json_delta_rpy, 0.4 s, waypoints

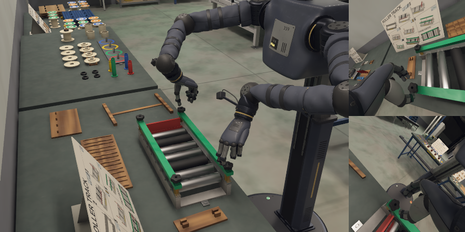R 447 -154 156, 0 0 -100, -96 -28 0, 41, tips 15 19 124, 23 75 125, 6 74 125, -10 40 66, -22 39 59. L 462 260 144, 0 0 -100, -84 -55 0, 41, tips 15 -19 124, 23 -75 125, 6 -75 125, -10 -41 66, -21 -40 60. Base. Camera 942 1092 830, -29 -82 -49, -94 35 -2

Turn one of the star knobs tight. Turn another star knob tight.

{"right": {"position": {"x": 11.5, "y": -8.4, "z": -3.7}, "rotation": {"roll": -0.2, "pitch": -0.1, "yaw": 31.4}, "thumb": {"thumb_x": 0.1, "thumb_y": 0.2, "thumb_z": 0.0}, "index": {"index_x": 0.0, "index_y": 0.1, "index_z": 0.0}, "middle": {"middle_x": 0.0, "middle_y": -0.7, "middle_z": 0.0}, "ring": {"ring_x": -0.1, "ring_y": 0.2, "ring_z": -0.2}, "little": {"little_x": 0.2, "little_y": 0.0, "little_z": -0.5}}, "left": {"position": {"x": 0.2, "y": 0.1, "z": 0.2}, "grip": 0.42, "thumb": {"thumb_x": 0.1, "thumb_y": 0.0, "thumb_z": 0.0}, "index": {"index_x": 0.0, "index_y": 0.6, "index_z": 0.0}, "middle": {"middle_x": 0.0, "middle_y": -0.1, "middle_z": 0.0}, "ring": {"ring_x": 0.0, "ring_y": 0.0, "ring_z": -0.2}, "little": {"little_x": -0.2, "little_y": 0.0, "little_z": -0.3}}, "base": {"forward": 0.1, "left": 0.0, "turn_left": 0.0}}
